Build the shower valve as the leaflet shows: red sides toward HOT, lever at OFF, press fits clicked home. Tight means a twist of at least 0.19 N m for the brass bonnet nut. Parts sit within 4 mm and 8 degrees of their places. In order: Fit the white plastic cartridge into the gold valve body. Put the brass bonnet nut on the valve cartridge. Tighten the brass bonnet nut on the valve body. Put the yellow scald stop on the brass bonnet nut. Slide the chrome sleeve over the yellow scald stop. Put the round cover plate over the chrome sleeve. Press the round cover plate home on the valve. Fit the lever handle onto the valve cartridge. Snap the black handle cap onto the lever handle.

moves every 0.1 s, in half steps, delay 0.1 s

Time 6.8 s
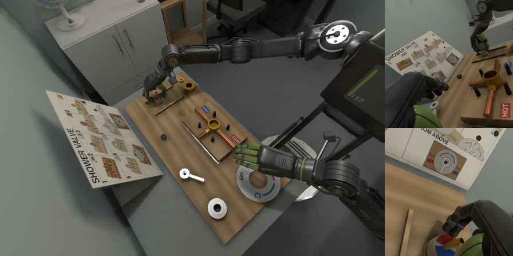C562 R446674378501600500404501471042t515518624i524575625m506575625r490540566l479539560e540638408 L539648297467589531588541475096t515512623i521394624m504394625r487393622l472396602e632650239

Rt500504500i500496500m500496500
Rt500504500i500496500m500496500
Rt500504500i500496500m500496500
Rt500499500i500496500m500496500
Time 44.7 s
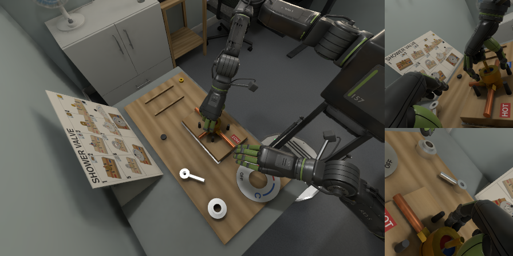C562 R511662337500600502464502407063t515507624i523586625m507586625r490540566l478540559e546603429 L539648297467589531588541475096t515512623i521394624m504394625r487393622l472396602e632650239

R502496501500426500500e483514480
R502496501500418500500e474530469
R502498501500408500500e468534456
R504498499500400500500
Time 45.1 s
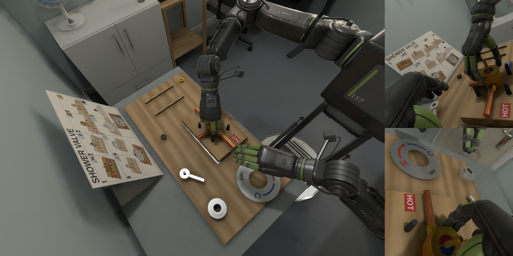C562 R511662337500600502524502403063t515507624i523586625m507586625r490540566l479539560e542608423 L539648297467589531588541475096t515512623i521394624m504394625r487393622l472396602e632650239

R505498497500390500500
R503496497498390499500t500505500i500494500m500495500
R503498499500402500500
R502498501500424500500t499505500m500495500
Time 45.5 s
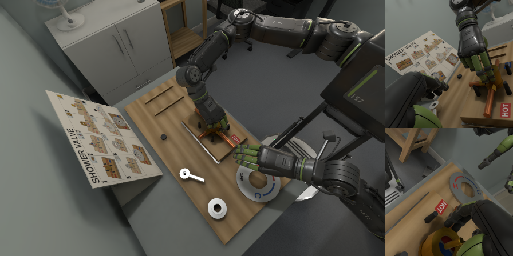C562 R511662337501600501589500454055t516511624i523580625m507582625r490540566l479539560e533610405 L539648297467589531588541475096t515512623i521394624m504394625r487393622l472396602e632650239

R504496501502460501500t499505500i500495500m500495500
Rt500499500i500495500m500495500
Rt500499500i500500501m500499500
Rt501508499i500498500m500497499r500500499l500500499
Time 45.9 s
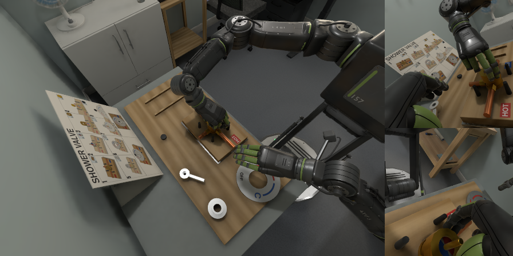C562 R511662337500600501593500464053t515511624i523579625m506579626r490540566l479539560e532610400 L539648297467589531588541475096t515512623i521394624m504394625r487393622l472396602e632650239

R500498500499514502500t501517498i500494499m500493498r500500497l500500498
R500498500499544502500t501523496i499489498m500489497l501500497e511496539
R502498501500576500500t501521497r500500497
R504498501500600500500t502522496i499487498m499487497r500500497l501501497
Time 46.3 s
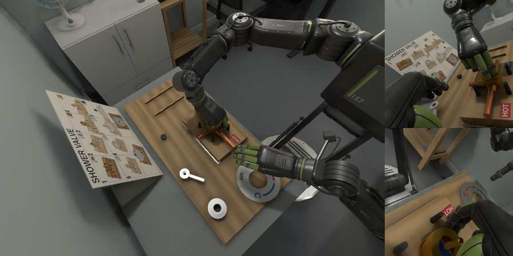C562 R511662337500600501578501437049t514514624i524578625m507579625r490540563l479539557e535610408 L539648297467589531588541475096t515512623i521394624m504394625r487393622l472396602e632650239

R504498501499610502500r500500497e540494591
R502498501499606502500r500500497l500500498
R502498501500600500500r500500497l500500498
R502498501500592500500
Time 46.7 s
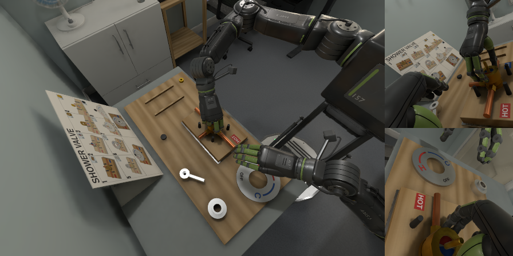C562 R511662337501600502503502400049t514515624i525578625m506579625r490540559l479539554e543609425 L539648297467589531588541475096t515512623i521394624m504394625r487393622l472396602e632650239

R502498501499582502500i498487498r500501497l500501498
R504498501499580502500
R503498503500578500500
R503498503500578500500r499501499l500501499
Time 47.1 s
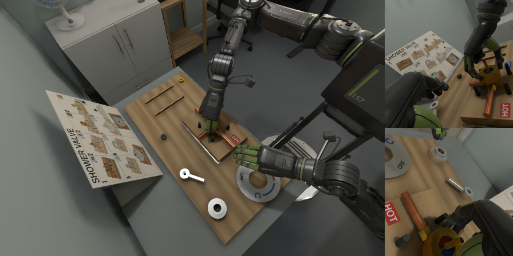C562 R511662336501600501453501412049t514515624i524578625m506579625r490541557l479540552e547608430 L539648297467589531588541475096t515512623i521394624m504394625r487393622l472396602e632650239

R503500503502580501500
R503500503502586501500
R503498503502594501500t503521497r500502499l500501499e468496450
R503498503502602501500
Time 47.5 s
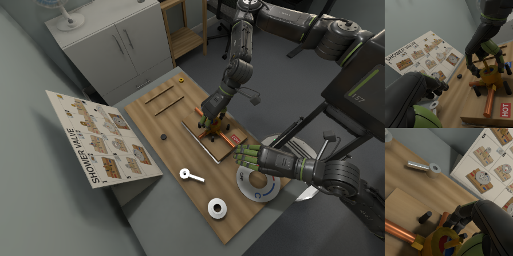C562 R511662336501600500410501457049t515515624i524579625m506579625r490542557l478541551e543608425 L539648297467589531588541475096t515512623i521394624m504394625r487393622l472396602e632650239

R504498501502610501500e450492406
R504498501502608501500
R504498501504596501500
R504498501502570501500
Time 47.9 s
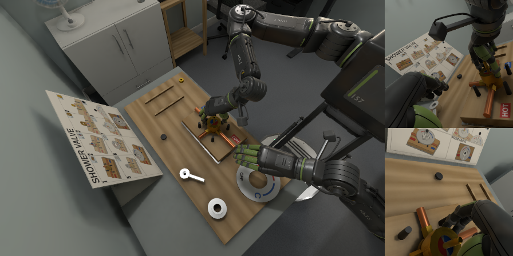C562 R511662337500600500405500531048t510515624i525578625m506578625r490543556l478542551e534608406 L539648297467589531588541475096t515512623i521394624m504394625r487393622l472396602e632650239

R504498501502534501500t510522496m500489497
Rt514522497i496487498
Rt514522496m500492498
R500498494
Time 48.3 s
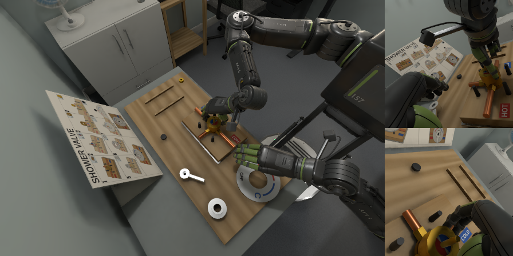C562 R511662338500600501411500545047t511515624i524578625m506575624r490543556l478542551e533608403 L539648297467589531588541475096t515512623i521394624m504394625r487393622l472396602e632650239

R500498494500514500500e496492486
R500498494497538501500e492480466
R499498496497554501500t513522496e492462453
R498496493499562502500t516522497i498486498m500494499e493454449
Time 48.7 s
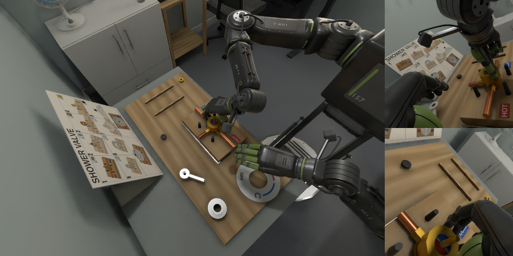C562 R511662338500600500423500564047t510515624i524578625m506576624r490543556l478542551e532604397 L539648297467589531588541475096t515512623i521394624m504394625r487393622l472396602e632650239

R499496497500550500500e496466459
R501496498500526500500
hold
Rt516523496i498487498m500493498
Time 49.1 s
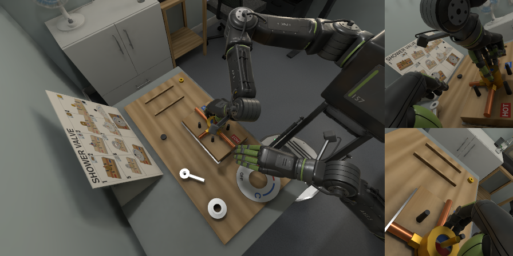C562 R511662338500600502439499579047t512515624i523578625m506574625r490543556l478542551e531600392 L539648297467589531588541475096t515512623i521394624m504394625r487393622l472396602e632650239

hold
Rt508512499i499493499m500497499
R496496494497502501500t499500500i501500500m500501500e501494498
Rt500498500i500502500m500503500e501486496
Rt501496500i500504500m500504500
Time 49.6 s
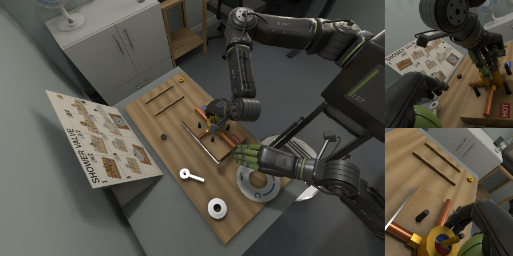C562 R511662338500600501440499580049t510513624i523579625m506575625r490543556l478542551e531598391 L539648297467589531588541475096t515512623i521394624m504394625r487393622l472396602e632650239

R499488496499498502500t503491500i500511500m500512500r500499502l500499501e503478497
R501474498500494500500t505491500m500513500r500497503l501497503e506466500
R504470499498480499500t504494500i501505500m501510500r500498506l500499504e508466513
R506478500498458499500t502499500m501503500r500499504l500499503e509480530
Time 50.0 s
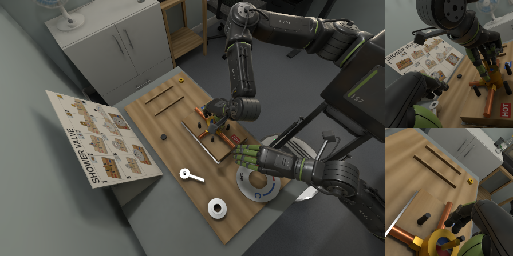C562 R510659337500600501437499577069t513504624i523589625m506588625r490541558l478540553e532592392 L539648297467589531588541475096t515512623i521394624m504394625r487393622l472396602e632650239

R504488501500434500500t501502500m500499500r500500503l500501504e511494550
R502496501500418500500r500500502l501499504e515506566
R502498501500412500500r500500502l501499504
R503498499500412500500r500500502
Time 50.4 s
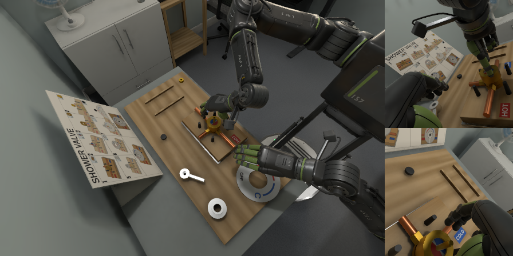C562 R511657337500600501407500536068t515505624i524588625m506588625r490540563l478540558e536593406 L539648297467589531588541475096t515512623i521394624m504394625r487393622l472396602e632650239

R503496499500426500500r500500502
R503496499499450502500r500500502
R503496499499474502500r500500502
R503498499500490500500
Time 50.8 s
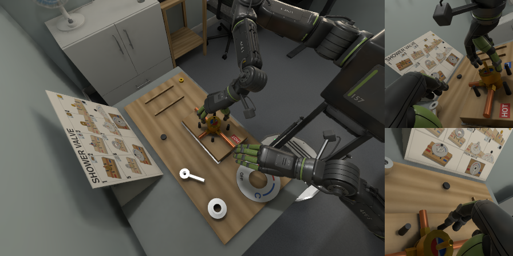C562 R511657337500600501401500490068t515505624i524588625m506588625r490540565l479539559e539596417 L539648297467589531588541475096t515512623i521394624m504394625r487393622l472396602e632650239

hold
hold
hold
Re499506502
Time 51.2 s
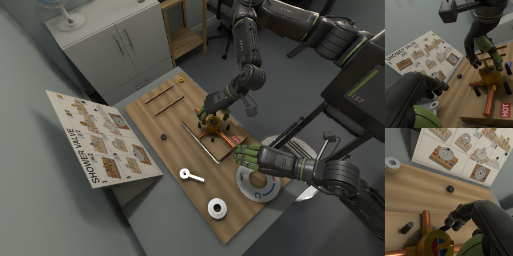C562 R511657337500600501401500488068t515505624i524588625m506588625r490540566l479539559e539597417 L539648297467589531588541475096t515512623i521394624m504394625r487393622l472396602e632650239

Re497522501
Re496538505
Re497540503
R501498503e499536504
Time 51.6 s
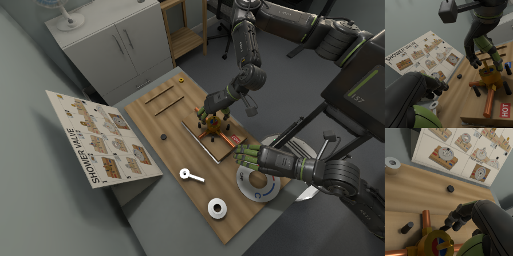C562 R511657337500600501401500488068t515505624i524588625m506588625r490540566l479539559e539603418 L539648297467589531588541475096t515512623i521394624m504394625r487393622l472396602e632650239

Re498536499
Re497538501
R504498499502500501500e499538497 Le500502500
Re501536498
